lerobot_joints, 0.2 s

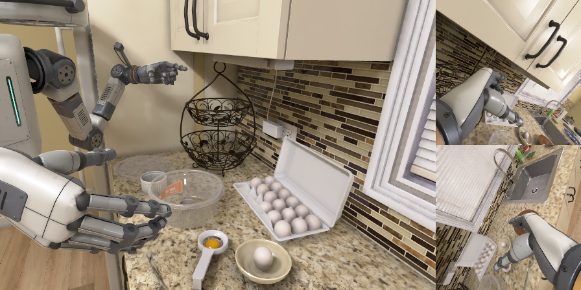R joints 29 19 1 117 -132 82 -97, 513 -95 320, 26 92 -28, 88 -35 -34, 96, tips 15 -12 123, 21 106 124, 4 106 125, -13 107 122, -28 104 102. L joints -14 24 96 118 103 -81 32, 238 455 386, 82 -56 -15, -57 -76 -30, 71, tips 15 12 123, 16 -105 124, 6 -44 79, -10 -40 69, -22 -39 66. Torso joints 720. Camera 710 -327 477, -33 88 -34, 93 36 3
{"right_j1.pos": 28.9, "right_j2.pos": 18.6, "right_j3.pos": 0.5, "right_j4.pos": 117.1, "right_j5.pos": -131.7, "right_j6.pos": 81.8, "right_j7.pos": -96.6, "right_grip.pos": 100, "right_thumb_x.pos": 14.9, "right_thumb_y.pos": -12.0, "right_thumb_z.pos": 123.1, "right_index_x.pos": 21.1, "right_index_y.pos": 105.6, "right_index_z.pos": 124.2, "right_middle_x.pos": 3.9, "right_middle_y.pos": 106.3, "right_middle_z.pos": 125.3, "right_ring_x.pos": -12.6, "right_ring_y.pos": 106.7, "right_ring_z.pos": 121.6, "right_little_x.pos": -28.2, "right_little_y.pos": 104.3, "right_little_z.pos": 102.2, "left_j1.pos": -14.4, "left_j2.pos": 23.6, "left_j3.pos": 96.4, "left_j4.pos": 117.7, "left_j5.pos": 103.5, "left_j6.pos": -81.0, "left_j7.pos": 32.3, "left_grip.pos": 74, "left_thumb_x.pos": 15.1, "left_thumb_y.pos": 12.2, "left_thumb_z.pos": 123.0, "left_index_x.pos": 15.7, "left_index_y.pos": -104.9, "left_index_z.pos": 124.0, "left_middle_x.pos": 5.9, "left_middle_y.pos": -43.7, "left_middle_z.pos": 79.3, "left_ring_x.pos": -10.2, "left_ring_y.pos": -39.9, "left_ring_z.pos": 69.2, "left_little_x.pos": -21.9, "left_little_y.pos": -38.6, "left_little_z.pos": 65.6, "t1.pos": 720.1}

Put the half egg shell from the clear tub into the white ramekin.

{"right_j1.pos": 28.9, "right_j2.pos": 18.6, "right_j3.pos": 0.5, "right_j4.pos": 117.1, "right_j5.pos": -131.7, "right_j6.pos": 81.8, "right_j7.pos": -96.6, "right_grip.pos": 100, "right_thumb_x.pos": 14.9, "right_thumb_y.pos": -12.0, "right_thumb_z.pos": 123.1, "right_index_x.pos": 21.1, "right_index_y.pos": 105.6, "right_index_z.pos": 124.2, "right_middle_x.pos": 3.9, "right_middle_y.pos": 106.3, "right_middle_z.pos": 125.3, "right_ring_x.pos": -12.6, "right_ring_y.pos": 106.7, "right_ring_z.pos": 121.6, "right_little_x.pos": -28.2, "right_little_y.pos": 104.3, "right_little_z.pos": 102.2, "left_j1.pos": -14.4, "left_j2.pos": 23.6, "left_j3.pos": 96.4, "left_j4.pos": 117.7, "left_j5.pos": 103.5, "left_j6.pos": -81.0, "left_j7.pos": 32.3, "left_grip.pos": 74, "left_thumb_x.pos": 15.0, "left_thumb_y.pos": 12.0, "left_thumb_z.pos": 123.1, "left_index_x.pos": 14.7, "left_index_y.pos": -103.9, "left_index_z.pos": 124.0, "left_middle_x.pos": 5.9, "left_middle_y.pos": -43.7, "left_middle_z.pos": 74.3, "left_ring_x.pos": -10.2, "left_ring_y.pos": -39.9, "left_ring_z.pos": 66.2, "left_little_x.pos": -21.6, "left_little_y.pos": -39.3, "left_little_z.pos": 60.6, "t1.pos": 720.1}
